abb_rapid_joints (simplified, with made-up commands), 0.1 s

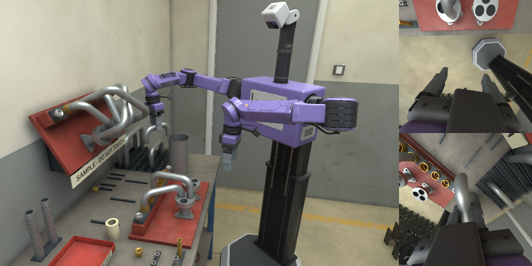R joints 110 67 75 99 -39 -116 66, 491 -347 1086, -7 6 -100, 6 -100 -6, 27. L joints 109 35 75 117 -48 -96 48, 404 71 1051, 0 0 -100, -87 -50 0, 81. Torso joints 821. Base. Camera 1061 717 1523, -57 -74 -36, -79 61 2
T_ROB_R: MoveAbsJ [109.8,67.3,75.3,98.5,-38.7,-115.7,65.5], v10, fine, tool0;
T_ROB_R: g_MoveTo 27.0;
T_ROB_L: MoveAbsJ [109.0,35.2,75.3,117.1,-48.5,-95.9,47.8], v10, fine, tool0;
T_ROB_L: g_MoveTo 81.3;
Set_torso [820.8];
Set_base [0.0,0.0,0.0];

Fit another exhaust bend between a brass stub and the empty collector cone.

T_ROB_R: MoveAbsJ [108.2,60.0,73.6,100.9,-44.0,-105.3,80.8], v300, fine, tool0;
T_ROB_R: g_MoveTo 0.1;
